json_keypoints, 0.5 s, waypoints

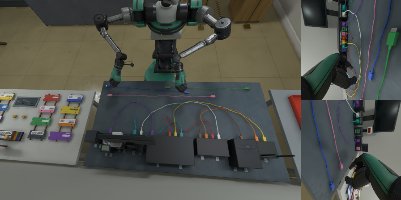R 598 -389 83, 21 -66 -72, 96 29 1, 14, tips 15 26 124, 16 67 125, 6 43 74, -10 40 66, -22 39 60. L 630 152 80, 27 64 -72, -92 39 -1, 14, tips 15 -26 124, 15 -68 125, 6 -43 74, -10 -40 66, -21 -39 60. Base. Camera 1107 11 939, -41 -11 -91, -8 99 -8
{"right": {"points": [572.7, -309.1, 168.9, 581.3, -393.7, 82.6, 613.9, -383.9, 82.9], "thumb": [15.3, 26.3, 124.0], "index": [15.6, 67.4, 125.4], "middle": [5.8, 43.2, 73.7], "ring": [-9.7, 40.0, 66.0], "little": [-21.6, 39.1, 59.6]}, "left": {"points": [597.4, 75.6, 166.2, 614.4, 158.9, 79.7, 646.0, 145.6, 79.9], "thumb": [14.9, -26.3, 124.2], "index": [15.4, -67.8, 125.1], "middle": [6.4, -43.4, 74.0], "ring": [-9.7, -40.5, 66.2], "little": [-21.4, -38.9, 59.7]}, "base": [0.0, 0.0, 0.000]}

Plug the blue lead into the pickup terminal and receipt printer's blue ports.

{"right": {"points": [573.7, -363.1, 152.6, 552.0, -445.8, 66.7, 586.0, -447.7, 66.7], "thumb": [15.4, 26.1, 124.0], "index": [15.4, 67.6, 125.3], "middle": [5.7, 43.2, 73.8], "ring": [-9.8, 40.0, 66.2], "little": [-21.3, 39.1, 59.3]}, "left": {"points": [606.4, 83.4, 151.9, 595.5, 167.3, 65.1, 629.7, 165.0, 65.3], "thumb": [15.1, -27.0, 124.2], "index": [14.8, -66.7, 125.0], "middle": [6.3, -43.7, 73.9], "ring": [-9.7, -40.6, 66.2], "little": [-21.4, -38.8, 59.5]}}
